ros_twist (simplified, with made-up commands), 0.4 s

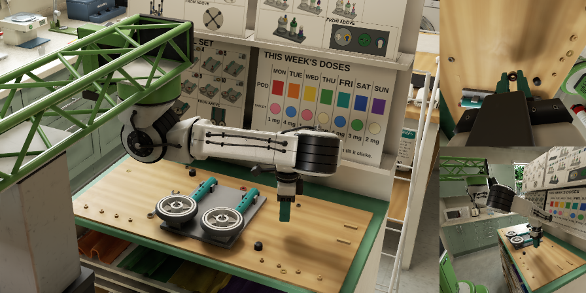R 659 -225 86, 0 -1 -100, -94 -34 0, 20. Base. Camera -693 -661 1059, 80 38 -47, 43 -90 1

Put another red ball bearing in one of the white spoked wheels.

twist: {linear: {x: -0.128, y: 0.205, z: 0.085}, angular: {x: 0.00, y: 0.00, z: 0.00}}
gripper: {position: 0.000}
cmd_vel: {linear: {x: 0.000, y: 0.000}, angular: {z: 0.000}}
